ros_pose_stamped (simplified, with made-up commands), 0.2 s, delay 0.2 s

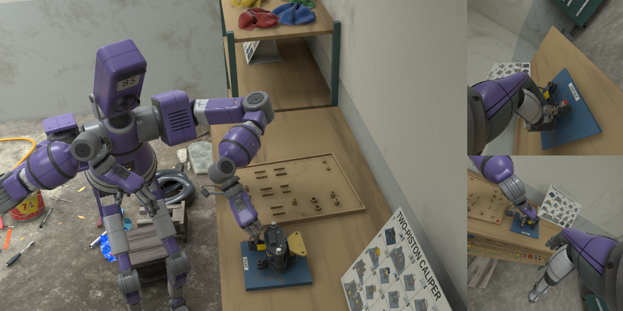R 481 -54 1089, 0 1 -100, 67 74 1, 96, tips 15 -12 123, 21 106 124, 4 106 125, -13 107 122. L 574 264 914, 10 40 -91, -98 18 -4, 7, tips 15 -30 124, 16 -61 125, 6 -43 74, -10 -40 66. Base. Camera 1690 -211 2014, -78 30 -55, 40 91 -7
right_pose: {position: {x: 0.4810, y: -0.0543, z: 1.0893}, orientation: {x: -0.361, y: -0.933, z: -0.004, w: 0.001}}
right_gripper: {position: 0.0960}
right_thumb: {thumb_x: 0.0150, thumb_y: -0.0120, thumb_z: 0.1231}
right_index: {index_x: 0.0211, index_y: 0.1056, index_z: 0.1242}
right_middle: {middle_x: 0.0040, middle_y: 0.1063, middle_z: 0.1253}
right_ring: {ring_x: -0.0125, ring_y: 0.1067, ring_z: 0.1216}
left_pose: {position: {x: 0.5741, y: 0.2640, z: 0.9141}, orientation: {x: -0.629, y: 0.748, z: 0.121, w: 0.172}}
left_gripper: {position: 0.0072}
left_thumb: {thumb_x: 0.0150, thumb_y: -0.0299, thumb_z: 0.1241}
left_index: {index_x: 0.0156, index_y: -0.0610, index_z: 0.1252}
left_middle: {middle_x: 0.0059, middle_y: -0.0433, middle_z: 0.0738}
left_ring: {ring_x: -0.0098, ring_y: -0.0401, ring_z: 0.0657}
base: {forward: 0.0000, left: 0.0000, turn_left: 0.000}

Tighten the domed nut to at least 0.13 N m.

right_pose: {position: {x: 0.4814, y: -0.0545, z: 1.0892}, orientation: {x: -0.361, y: -0.932, z: -0.003, w: 0.001}}
left_pose: {position: {x: 0.5714, y: 0.2645, z: 0.9133}, orientation: {x: -0.346, y: 0.915, z: 0.051, w: 0.199}}
left_gripper: {position: 0.0000}
left_thumb: {thumb_x: 0.0160, thumb_y: -0.0472, thumb_z: 0.1194}
left_index: {index_x: 0.0185, index_y: -0.0460, index_z: 0.1202}
left_middle: {middle_x: 0.0060, middle_y: -0.0434, middle_z: 0.0686}
left_ring: {ring_x: -0.0098, ring_y: -0.0402, ring_z: 0.0605}
